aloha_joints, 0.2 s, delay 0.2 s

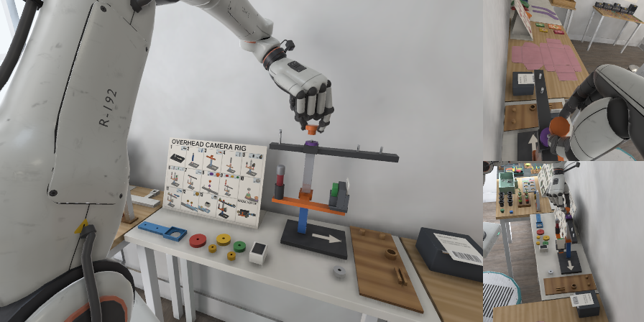R joints -19 19 75 -77 111 92, 673 34 388, 32 -7 -94, -20 -98 0, 17, tips 22 40 176, 22 92 178, 9 63 89, -14 61 80, -31 59 72. Torso joints 472. Camera 74 -211 481, 72 62 -31, 65 -76 1
[-0.332, 0.338, 1.313, -1.338, 1.938, 1.611, 0.12, 0.022, 0.040, 0.176, 0.022, 0.092, 0.178, 0.009, 0.063, 0.089, -0.014, 0.061, 0.080, -0.031, 0.059, 0.072, 0.472]

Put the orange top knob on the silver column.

[-0.330, 0.360, 1.300, -1.330, 1.912, 1.638, 0.01, 0.023, 0.056, 0.172, 0.024, 0.077, 0.174, 0.009, 0.063, 0.089, -0.014, 0.061, 0.080, -0.030, 0.059, 0.072, 0.472]
